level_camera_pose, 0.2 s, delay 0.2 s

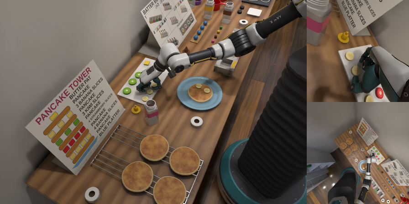R -55 877 784, 1 100 0, -97 0 -23, 25, tips 16 19 107, 16 75 107, 6 44 74, -10 40 66, -21 39 59. Base. Camera 1760, -3 77 63, 100 4 0
R486719446501600500403500477025t500500500i500500500m500500500r500500500l500500500 B500500500

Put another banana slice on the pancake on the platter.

R486724446500600500403500477016t500505500i501491501
